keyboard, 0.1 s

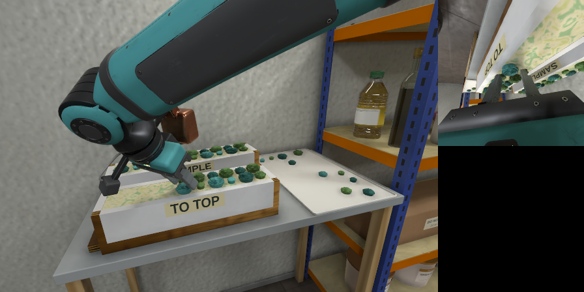R -89 216 408, 32 80 51, -85 0 53, 41. Camera 334, -2 33 94, 100 5 0

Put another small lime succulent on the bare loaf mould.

> d6 r7 w3 x9
